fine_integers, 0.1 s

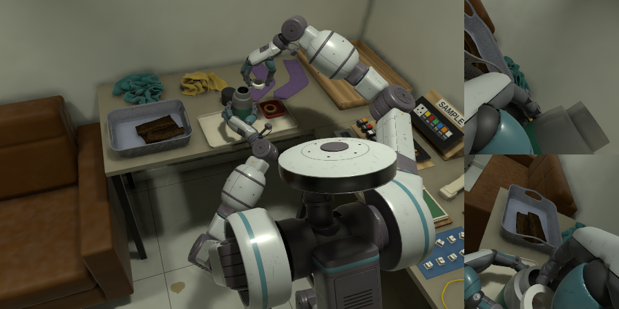R 840 -81 1044, -1 0 -100, 32 95 -1, 50, tips 21 23 153, 30 92 155, 6 93 155. L 845 -19 919, 92 -40 0, -40 -92 -2, 78, tips 26 -10 154, 31 -109 155, 6 -108 154. Base. Camera -271 370 1890, 65 -20 -73, -28 -96 2
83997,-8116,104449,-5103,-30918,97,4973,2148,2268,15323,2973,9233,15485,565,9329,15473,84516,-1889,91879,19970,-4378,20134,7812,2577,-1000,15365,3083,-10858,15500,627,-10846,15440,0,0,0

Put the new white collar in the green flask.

85272,-3760,104760,-5355,-30927,81,3507,2255,4183,15007,2921,7994,15283,601,8614,15326,84654,-1914,91135,20051,-4253,19952,6335,2557,-6002,14273,2932,-7629,15137,580,-9005,15152,6,16,-1
